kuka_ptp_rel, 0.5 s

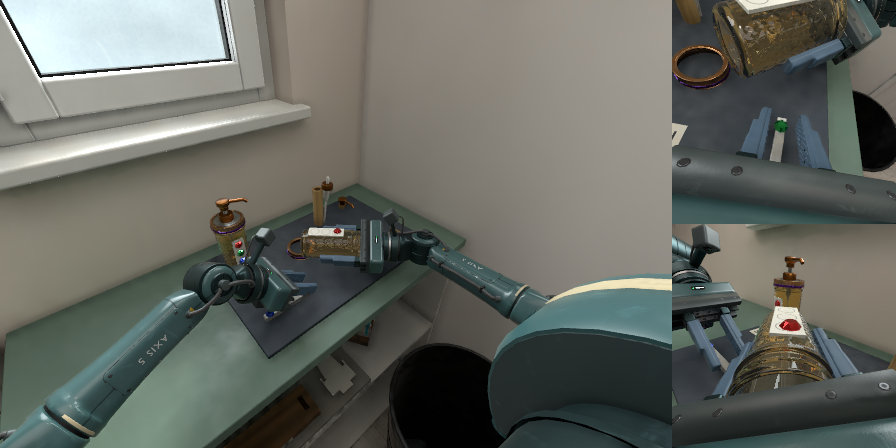R joints 14 49 -18 81 -36 50 -113, 537 -282 90, 58 81 -2, 78 -55 29, 65. L joints 52 0 -65 71 -111 46 -29, 497 -205 48, 15 -80 -58, -98 -18 0, 30. Torso joints 378. Base. Head -31 36. Camera 105 -45 501, 69 -42 -59, -51 -86 0

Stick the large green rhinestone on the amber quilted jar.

R: GRIP(58.2)
L: PTP_REL {A1 -0.93, A2 -1.00, A3 -0.11, A4 -2.62, A5 1.16, A6 -1.38, A7 -2.63}
